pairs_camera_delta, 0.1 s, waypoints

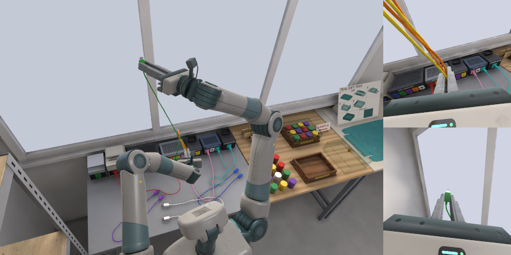R -161 -212 846, -80 -45 40, 58 -38 72, 17. L -28 138 1434, -11 -36 93, 99 -5 10, 4. Base. Camera 1348, 3 -71 -71

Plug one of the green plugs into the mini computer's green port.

R: position x=+0 y=-1 z=+0 rotation rx=+0.0 ry=-0.2 rz=+0.1 grip=-17 | L: position x=+0 y=+5 z=+4 rotation rx=+0.0 ry=+0.7 rz=+0.4 grip=+2 | base forward=+0 left=-1 turn_left=+0.0
